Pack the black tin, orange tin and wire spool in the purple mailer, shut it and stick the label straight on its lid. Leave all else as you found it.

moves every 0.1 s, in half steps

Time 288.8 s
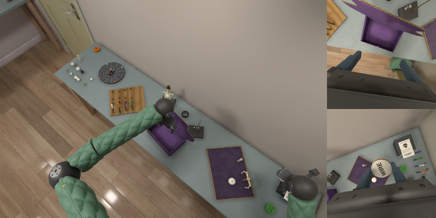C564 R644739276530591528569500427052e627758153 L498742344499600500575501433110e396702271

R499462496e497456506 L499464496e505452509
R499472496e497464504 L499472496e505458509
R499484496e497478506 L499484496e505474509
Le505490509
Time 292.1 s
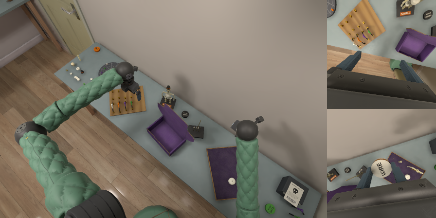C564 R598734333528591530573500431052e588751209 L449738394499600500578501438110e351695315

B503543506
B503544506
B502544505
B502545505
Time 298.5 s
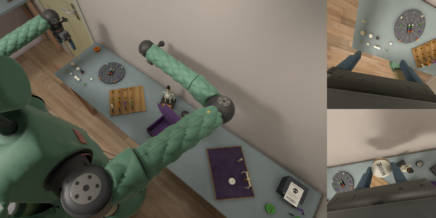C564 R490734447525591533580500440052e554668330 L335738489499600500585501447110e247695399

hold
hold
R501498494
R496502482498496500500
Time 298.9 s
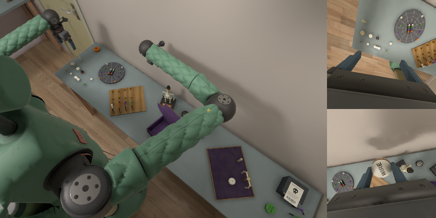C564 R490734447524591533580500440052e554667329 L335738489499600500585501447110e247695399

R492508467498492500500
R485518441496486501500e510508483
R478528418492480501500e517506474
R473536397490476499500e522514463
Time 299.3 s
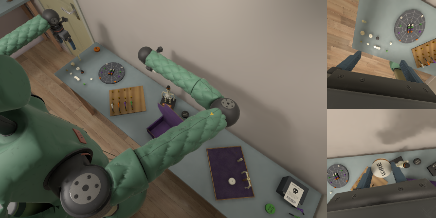C564 R487739436521592532586498449052e558668324 L335738489499600500585501447110e247695399

R469544381488472500500e523520457
R466544377488470502500e523518455
R469546379488470502500e521514457
R472548376486468500500
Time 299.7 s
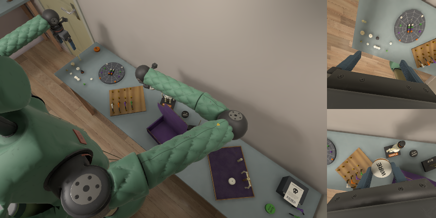C564 R480749410514595528595495470052e564671312 L335738489499600500585501447110e247695399

R479546380486466500500
R486550375484464502500e522510447
R497550377484462502500
R513552381484460500500
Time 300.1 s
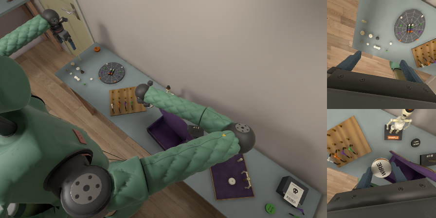C564 R477760384507598521600494497052e570673299 L335738489499600500585501447110e247695399

R533554391486462500500e524496433
R554554400486464500500e527486424
R569554409486468502500e524482420
R580556415486470502500
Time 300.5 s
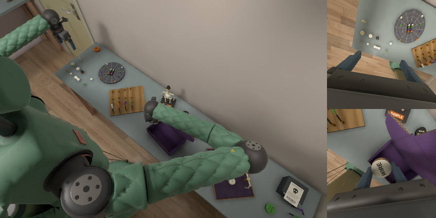C564 R487772362502599512597495525052e576671280 L335737489499600500585501447110e247695399

R586556419488470500500
R587558421490470499500e513484428
R580562427490474499500
R563574444492480499500
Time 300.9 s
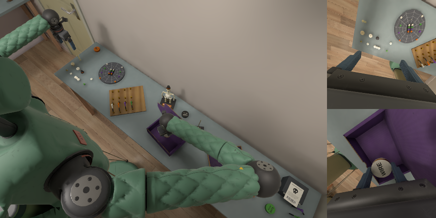C564 R505786345500600503589498545052e579668263 L335737489499600500585501447110e247695399

R547588456494484499500e495542472
R527592474496490499500e488564487
R512592486
R503578496500498500500
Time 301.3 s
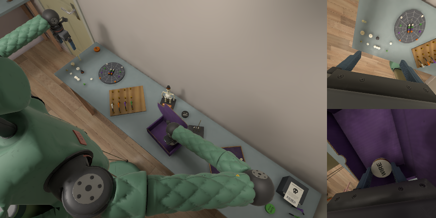C564 R512806339500600500585500552052e577679259 L335738489499600500585501447110e247695399

R500560498
R500538498
R499518496
R502506498
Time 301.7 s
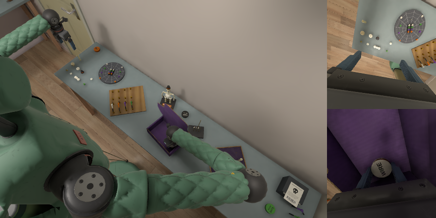C564 R512816339500600500585500553052e575685260 L335738489499600500585501447110e247695399

hold
hold
hold
R500498498
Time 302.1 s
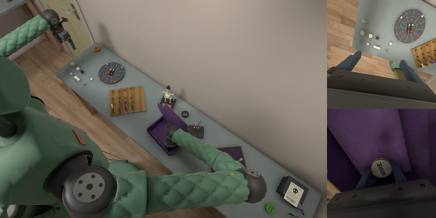C564 R512816339500600500585500553052e575685260 L335738489499600500585501447110e247695400

hold
hold
hold
R500498498500500500522 L499496496500500500464
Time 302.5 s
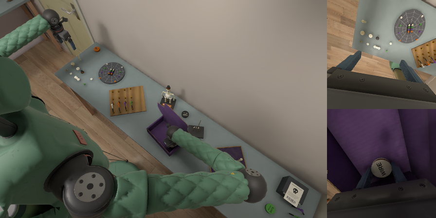C564 R512816339500600500585500553052e575685260 L335738489499600500585501447110e247695399

L499496496
hold
hold
hold
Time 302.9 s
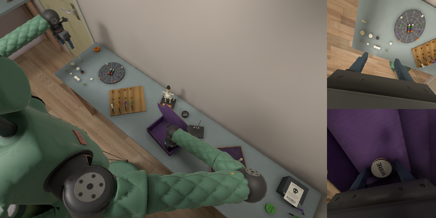C564 R512816339500600500585500553074e575685261 L335738489499600500585501447074e247695399

hold
R499496496 L500498498
R499484496 L501506510502498500500
R500466498 L505516526504498498500
R500440498 L510534549506496497500
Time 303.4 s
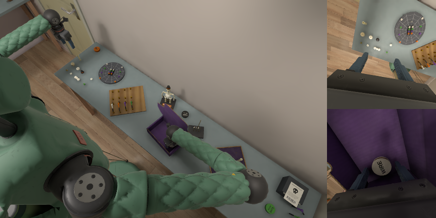C564 R512813339500600500585500553074e576684259 L336740492500600501586501448074e248694401

R500416498e512454486 L513550569508494497500
R500398498e514442484 L517560585509494495500
R498390496e514442480 L517562589511494495500e535460568
R496398497e510448483 L514558581510492497500e537466566
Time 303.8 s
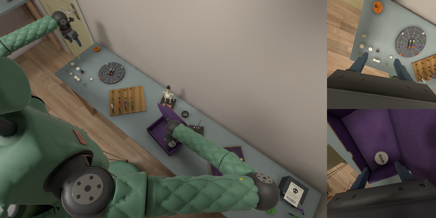C564 R512792339500600500585500553074e578672254 L340753510503600507588501452074e253688412

R495414495e507456489 L511546569510494497500e541496551
R493422495e507460491 L512542561509496495500
R493418495e505462491 L512544563509494495500
R491412495e505460491 L513550569510494497500
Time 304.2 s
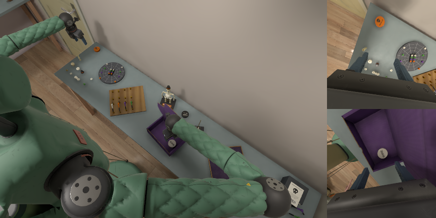C564 R511776339500600500585500553074e580663249 L342763524505599512590501456074e261692420

R492410497e505454493 L515552573508494497500
R496402502500504500500e503450496 L518560582509494495500
R503398510498506500500e502452500 L522570592511492495500
R519404524496512499500e503450510 L521582590511492495500
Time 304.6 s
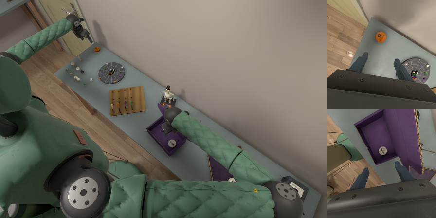C564 R510753340500600500586500551074e581652246 L346778544508598519592500461074e277708425

R540420543496520499500 L518586578510494497500
R558438561494528499500 L513588555508496497500
R572450574492532499500e500472550 L510584533506498499500
R572466578492534499500e498478565 L506564515
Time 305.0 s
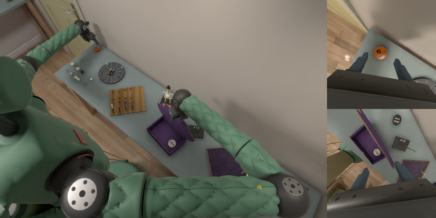C564 R522738353500600494594501533074e581644251 L348798558509597523593500464074e294720430

R568478578494532497500e497486571 L504542503
R555506572496528497500 L499522496
R540536565496524499500 L499504496
R523570558496520499500
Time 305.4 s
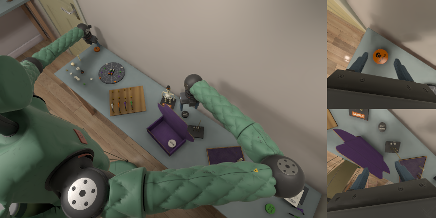C564 R534740370500599489599501512074e580644264 L349805559509597524593500464074e298722430

R513594553496516499500e487550590
R506610550498514498500e483556591
R505614552500514498500
R502612548500512498500
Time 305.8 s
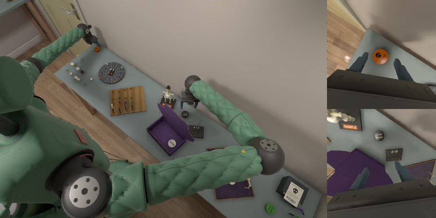C564 R536763382499599486600501500074e577656281 L349805559509597524593500464074e298723430

R502612546498512498500e470574582
R501616542498512498500e466574581
R503616536500510498500e464578569
R503608524e467576555
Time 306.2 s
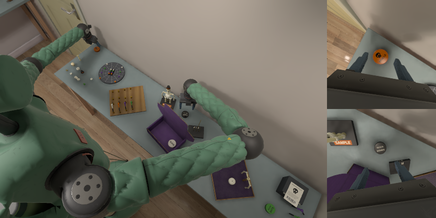C564 R537788393498599484600500491074e572670295 L349805559509597524593500464074e298722430

R504594514502502500500e469566544
R503570506
R500542502
R500520498
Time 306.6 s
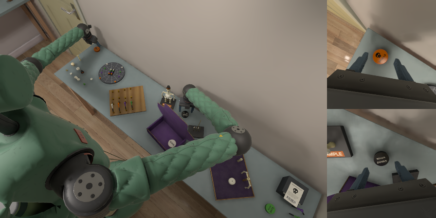C564 R538804395498599485599500490074e568680300 L349805559509597524593500464074e297722430

hold
hold
R502510498 L499510496
R501526496 L499524496
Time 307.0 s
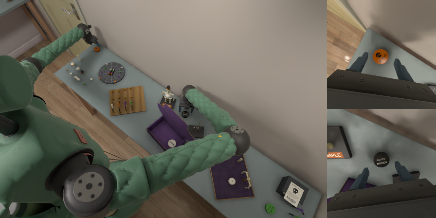C564 R538805395498599485599500490074e567682300 L349805559509597524593500464074e298723430

R501542496 L499540496
R502546498e477534529 L499546496
R499538496 L501536496
R499522496 L498518496
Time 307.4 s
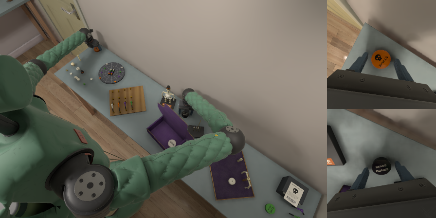C564 R538815395498599485599500490074e565687303 L349815559509597524593500464074e303726430

R501508496 L498506496
hold
L499494496
hold
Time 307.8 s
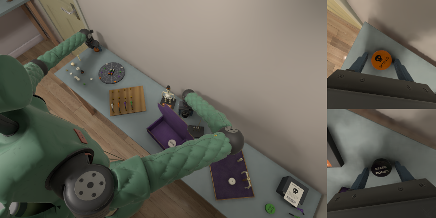C564 R538816395498599485599500490074e564688303 L349816559509597524593500464074e303727429

R500498498500500500470 L499496496500500500470
hold
hold
hold
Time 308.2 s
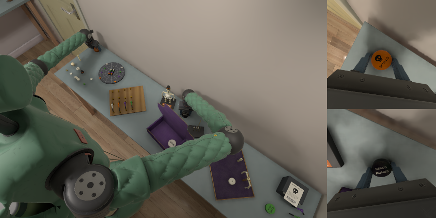C564 R538817395498599485599500490053e564688303 L349817559509597524593500464062e303727429

hold
hold
R499494496 L500492498
R499484496 L500480498
R502468498 L499464496
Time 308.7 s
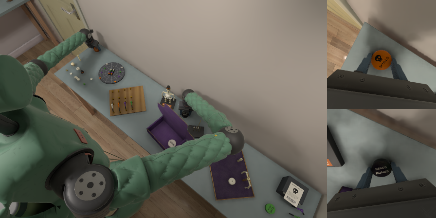C564 R538815395498599485599500490053e565687302 L349815559509597524593500464052e303726430

R502442498 L498440496
R499416496e512460500 L499418494
R498394496498498500500e516442498 L505404489500504498500
R498376498498494500500e517436494 L512402482500510498500
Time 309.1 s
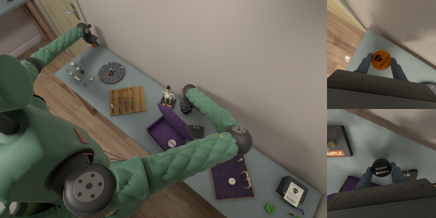C564 R538799395499599485600500490053e569677299 L349800558510597524593500463052e295721429

R495372495498486500500e515436494 L528420468500518500500
R491374493500480500500e513436494 L544444452500528500500
R491376493500476500500e510440497 L557468438500536500500
R489374493498470500500e508436497 L568480429500542500500
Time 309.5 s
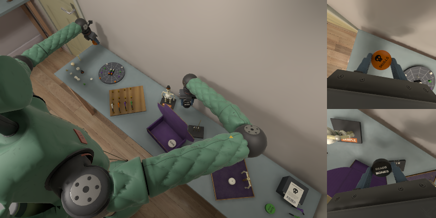C564 R536771394501599485600499504053e573661294 L358787549514597522584500445052e287716427

R487374494498468500500e506436497 L573488424500546500500
R487378494500470500500e504440498 L573492422500548498500
R489388493500472500500e502444500 L575492420500548498500e510512501
R491408493498476500500e498456502 L573492420500546500500e513510504
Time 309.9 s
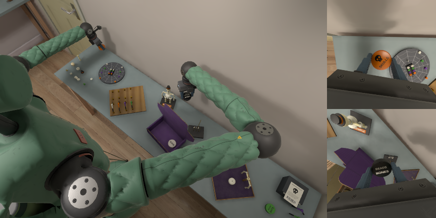C564 R534745393505599485596499527053e575646290 L375786532521596516559500419052e283715425

R493436495498484500500e497474508 L571490423500546500500
R496458497500490500500e497484508 L575490422498548500500
R499480496 L575490422498548500500
L575492420500548498500
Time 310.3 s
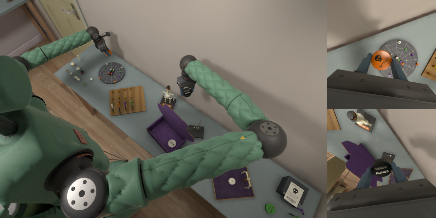C564 R533736393506599485593500536053e575641289 L391785515524597507527500404052e284716426

R500496498 L571492421500546498500
L569490421500546500500
L569490423500546500500
L569490423500546500500
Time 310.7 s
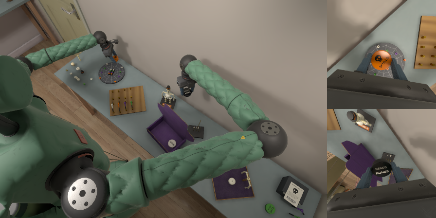C564 R533736393506599485594500535053e575641289 L406784499526597498492501400052e288718427

L564490429500540500500
L551492441500534500500
L535494459500524500500
L521494473500514498500
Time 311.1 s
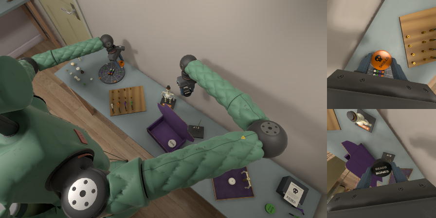C564 R533736393506599485594500535053e575641289 L417783486524597492467501406052e293720428

L510496485498506498500
hold
hold
hold
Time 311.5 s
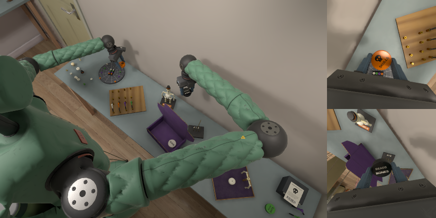C564 R532736393506599485594499535053e575641289 L419783485525596490464500407052e294721428

hold
B496496500
B490489501
B484482503
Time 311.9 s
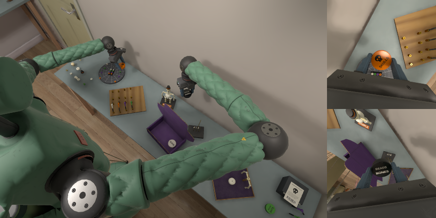C564 R533736390506599485593500536053e576641286 L419783481525596490464499407052e294721425

B478475503
B471469503
L499494494502500502500 B466463504
B463459505
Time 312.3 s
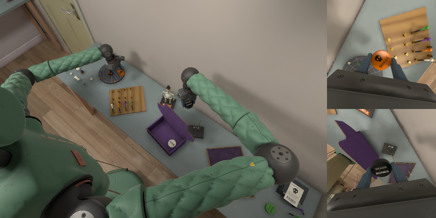C564 R533735373506599485593499537053e578640270 L419782464524597491465500406052e294720407

L500500502500500500500 B459454506
L500500502 B456452506
B455450505
B456450505
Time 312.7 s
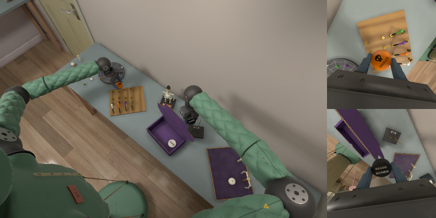C564 R535736348507599485592500538053e581641246 L419783437525597491467500406052e295721377

B456451506
B457453506
B460456505
B464460504
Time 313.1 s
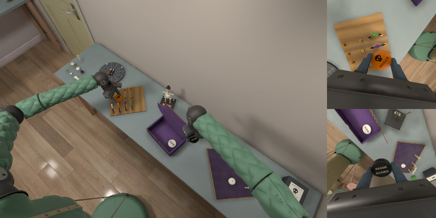C564 R537736321507599486592499540053e584641223 L419783407525597492469500405052e297721348

B469466504
B475473503
B480479502
B487486501
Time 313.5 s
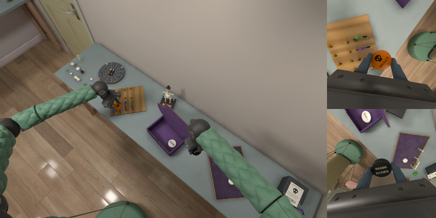C564 R538736308507599486591500541053e586641208 L420782393525597492469500405052e299721331

hold
hold
hold
hold
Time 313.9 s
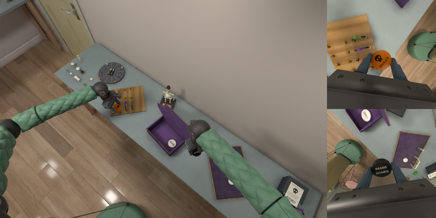C564 R539736307507599485591500541053e587641206 L420783392525597492469500405052e299721328

hold
hold
hold
hold
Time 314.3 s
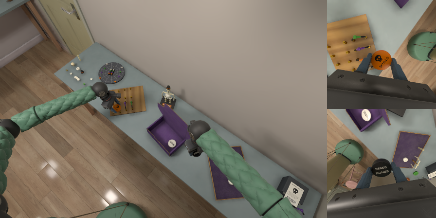C564 R538736306507599486591499541053e587641205 L420782391525597492469500405052e298721328

hold
hold
R493508507
R482520514500498500500
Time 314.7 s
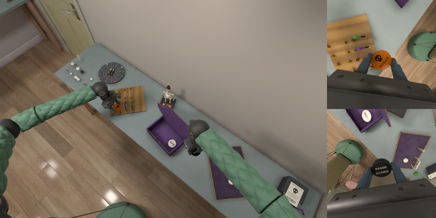C564 R537737308507599485591500541053e587641206 L420783392525597492469500405052e298721328

R467538526
R455554542502496500500
R443570556502494500500e457546592
R436580565500494500500
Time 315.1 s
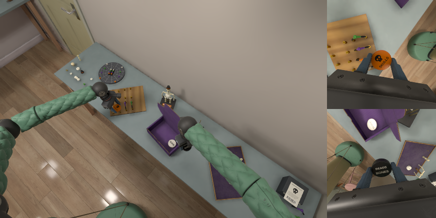C564 R527751318507599486590500544053e581648220 L420783391525597492469500405052e298721328

R434584569500494500500
R434586571502494500500
R438584568502494500500e431568589
R440584568502494502500e423564590 L501494494
